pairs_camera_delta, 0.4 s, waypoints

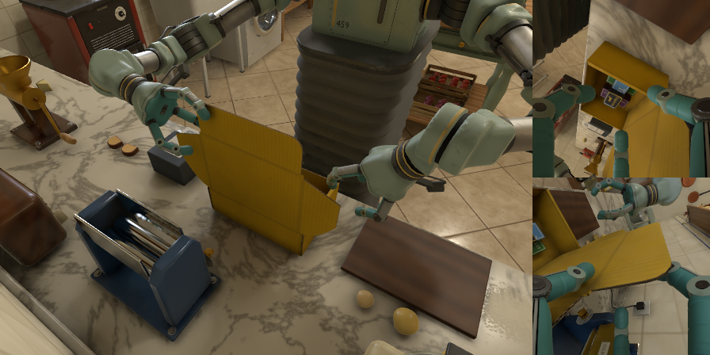R -125 -86 624, 82 53 -22, -32 11 -94, 65, tips 0 -41 147, 35 20 147, -35 20 147. L 169 25 641, -31 32 90, 29 93 -23, 66, tips 0 41 146, 35 -20 147, -36 -20 146. Base. Camera 662, -3 -69 -72

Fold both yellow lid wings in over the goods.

R: position x=+12 y=-7 z=-1 rotation rx=-21.3 ry=-9.8 rz=+9.5 grip=+1 index index_x=+0 index_y=+0 index_z=+0 middle middle_x=+0 middle_y=+0 middle_z=+0 | L: position x=+15 y=+33 z=-66 rotation rx=+14.2 ry=-19.8 rz=-16.3 grip=+1 thumb thumb_x=+0 thumb_y=+0 thumb_z=+0 index index_x=+0 index_y=+0 index_z=+0 middle middle_x=+0 middle_y=-1 middle_z=+0 | base forward=+0 left=+0 turn_left=+0.0
